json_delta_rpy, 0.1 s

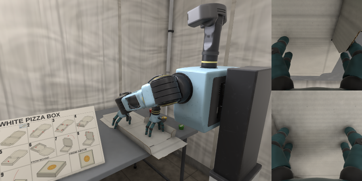R 431 -68 15, 0 0 -100, 0 100 0, 108, tips 18 -62 131, 19 62 131, -19 62 131, -19 -63 131. L 645 76 34, 31 -1 -95, 2 100 -1, 108, tips 18 62 131, 19 -62 131, -19 -63 131, -19 62 131. Base. Camera -306 644 548, 78 -58 -23, -59 -81 1

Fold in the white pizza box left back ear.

{"right": {"position": {"x": 0.3, "y": 0.4, "z": -0.1}, "grip": 0.96, "thumb": {"thumb_x": 1.1, "thumb_y": -0.5, "thumb_z": -0.2}}, "left": {"position": {"x": -1.2, "y": -12.6, "z": 0.3}, "rotation": {"roll": 0.4, "pitch": 0.0, "yaw": 0.2}}}
